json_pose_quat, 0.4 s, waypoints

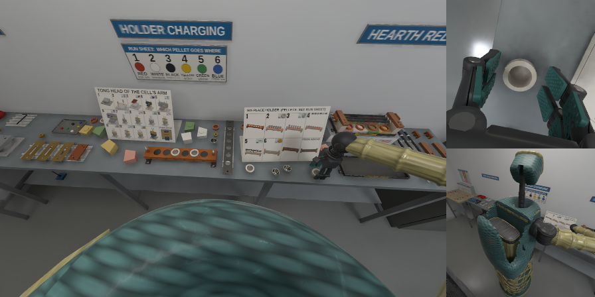R 622 -363 892, -2 -1 -100, 98 18 -2, 63. Base. Camera 121 16 1639, 57 14 -81, 23 -97 0
{"arm": {"position": [0.622, -0.363, 0.892], "rotation": [0.005, -0.641, -0.768, 0.009], "gripper": 0.063}, "base": [0.000, 0.000, 0.000]}

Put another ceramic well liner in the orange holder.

{"arm": {"position": [0.623, -0.364, 0.882], "rotation": [-0.002, -0.642, -0.767, 0.007]}}
